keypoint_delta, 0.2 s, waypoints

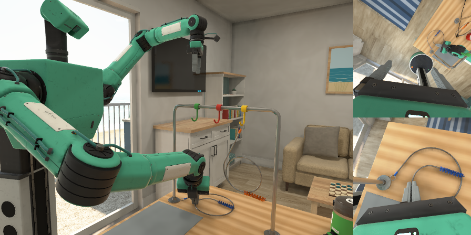R 72 410 818, 11 86 49, 98 -1 -21, 2. L 93 -99 1084, 0 100 0, -21 0 -98, 110. Base. Camera 433, 0 12 99, 100 -1 0

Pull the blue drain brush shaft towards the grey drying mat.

R474500462503500500494500502 L500500500500500500500500500 B500500500
